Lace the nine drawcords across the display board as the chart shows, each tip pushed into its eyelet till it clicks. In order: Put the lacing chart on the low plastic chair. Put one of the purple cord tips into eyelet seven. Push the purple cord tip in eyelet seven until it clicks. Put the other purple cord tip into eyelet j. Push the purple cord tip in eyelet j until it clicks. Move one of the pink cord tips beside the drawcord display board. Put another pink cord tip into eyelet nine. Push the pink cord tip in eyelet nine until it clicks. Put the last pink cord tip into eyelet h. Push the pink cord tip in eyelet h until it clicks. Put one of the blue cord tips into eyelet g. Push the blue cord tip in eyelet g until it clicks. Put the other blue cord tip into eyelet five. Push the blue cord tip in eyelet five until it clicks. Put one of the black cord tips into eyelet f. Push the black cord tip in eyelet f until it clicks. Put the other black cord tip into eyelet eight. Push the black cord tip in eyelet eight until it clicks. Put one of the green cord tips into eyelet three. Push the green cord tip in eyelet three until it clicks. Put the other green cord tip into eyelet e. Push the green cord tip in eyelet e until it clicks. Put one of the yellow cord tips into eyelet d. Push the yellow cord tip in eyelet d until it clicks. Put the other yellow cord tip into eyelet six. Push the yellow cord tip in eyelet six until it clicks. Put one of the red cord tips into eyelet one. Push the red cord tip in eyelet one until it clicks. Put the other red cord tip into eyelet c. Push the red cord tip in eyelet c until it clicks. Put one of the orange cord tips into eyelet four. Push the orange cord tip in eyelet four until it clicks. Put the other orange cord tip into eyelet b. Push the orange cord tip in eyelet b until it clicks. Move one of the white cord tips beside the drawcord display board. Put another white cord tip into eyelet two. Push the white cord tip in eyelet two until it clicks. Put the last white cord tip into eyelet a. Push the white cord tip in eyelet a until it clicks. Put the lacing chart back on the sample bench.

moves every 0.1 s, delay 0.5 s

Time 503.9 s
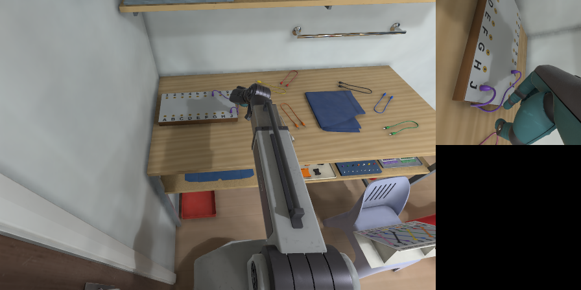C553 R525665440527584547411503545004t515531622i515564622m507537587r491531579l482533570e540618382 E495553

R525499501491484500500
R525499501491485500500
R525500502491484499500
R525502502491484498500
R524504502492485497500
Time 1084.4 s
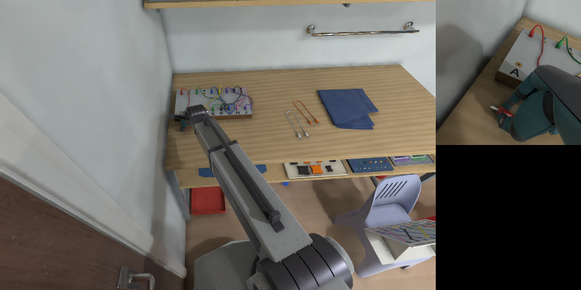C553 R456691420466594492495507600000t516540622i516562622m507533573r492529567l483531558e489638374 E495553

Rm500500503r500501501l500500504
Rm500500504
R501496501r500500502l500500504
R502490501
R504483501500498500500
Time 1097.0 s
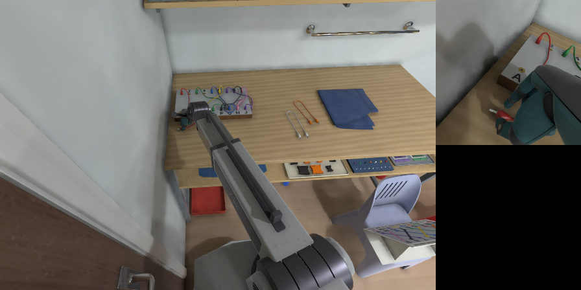C553 R456686421468594488484507598003t515532621i515567623m507534580r492530573l482531565e491635377 E495553

R507500503l500501502
R503500501m499501501
hold
hold
R497505500500499500500
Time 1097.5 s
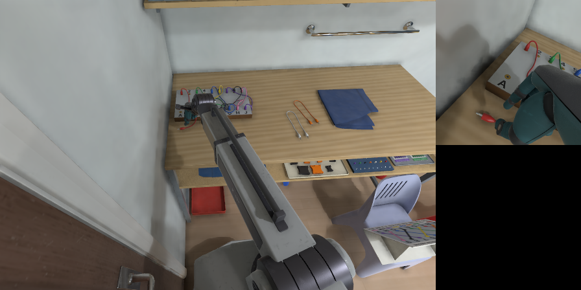C553 R463679422467594488484507598003t515531622i515564623m507536586r492531578l482532569e496629378 E495553

R492510499
R488515498500498500500
R487517498500497500500
R490517499
R494515499500499501500
R497510499
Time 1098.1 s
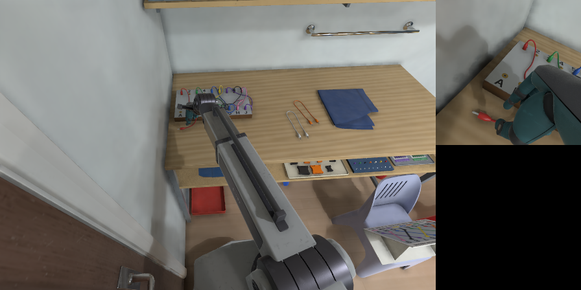C553 R462681422468594488483507598004t515531622i515564622m506537587r492532578l482532570e495631378 E495553

R499506500
R500503500
hold
hold
Rt500499500
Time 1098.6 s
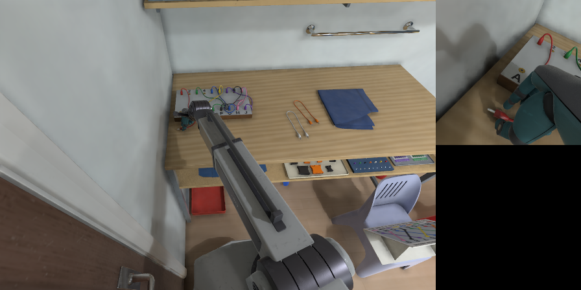C553 R456690421468594487480507598004t515531622i515564622m506537587r492532578l482532570e491638378 E495553

hold
hold
Rt500499500
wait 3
R501502501t500501500i500498500
Rt500505500i501495499
R501501500
hold
R500502501t500505500i500503501
Rt500505500i499504501
R500501501t499506500
Rt500507499i500499500
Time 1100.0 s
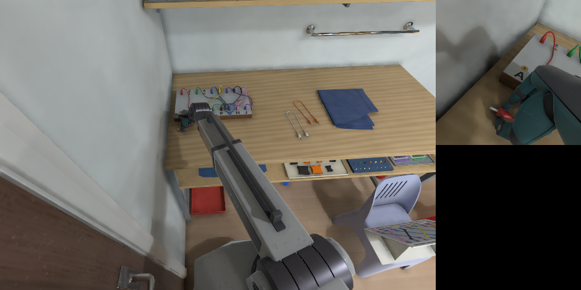C553 R456691421468594487480507598002t515532622i516561622m506537587r492532578l482532570e491638378 E495553

Rt499507499i500496499
Rt500507499i501495499
Rt499504498i500498499
Rt500508496i501494499m501498497r500499497l501499498
Rt500509496i501493499m501498496r500499496l502499496
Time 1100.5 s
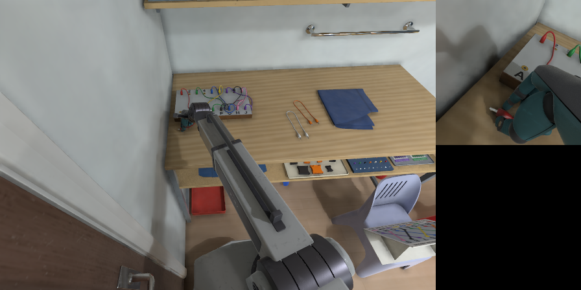C553 R455689420467594487481507598000t516537623i516563622m506537587r492532578l482532570e490637377 E495553

Rm501498496r500499496
Rt500507497m500498496r500499496l502499496
Rm500498496r500499496l501499496
Rm500498496r500499496
Rm500498496r500499496l501500497
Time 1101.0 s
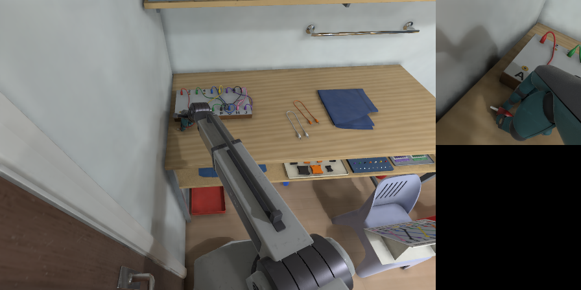C553 R455689420467594487481507598000t516539622i516562622m506536586r492531577l482532569e490637377 E495553

Rm500499496r500499496l501500498
R501500501m500499496r500499496l501500498
Rm500499496r500499496l500500498
R501499500t500507498i501495499m500499496r500500497l500501499
Rt499505499i500497500l500501501
R501498501m500500499r499501500l500501503
R501497501t500505498m500501501r499501501
